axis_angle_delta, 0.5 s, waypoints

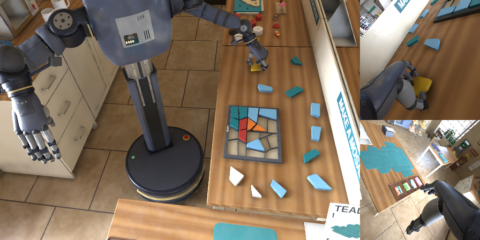R 481 -336 405, 0 0 -100, 100 0 0, 96, tips 15 -12 123, 21 106 124, 4 106 125, -13 107 122, -28 104 102. L 93 566 8, 2 1 -100, -91 -41 -2, 27, tips 16 -18 107, 16 -76 108, 7 -43 66, -9 -40 59, -21 -40 53. Base. Camera 1034 -128 978, -62 17 -76, 36 93 -9

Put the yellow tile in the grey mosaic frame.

right position: 0.0 0.0 0.0
left position: 8.9 -4.0 2.7; rotation: -0.18 0.36 -0.91 2.6; gripper: 1.2; thumb: 0.1 -0.7 -0.1; index: 0.1 0.8 -0.2; middle: 0.0 -0.1 -0.3; ring: -0.1 -0.1 -0.1; little: 0.0 -0.1 -0.1
base: 0.0 0.0 0.0
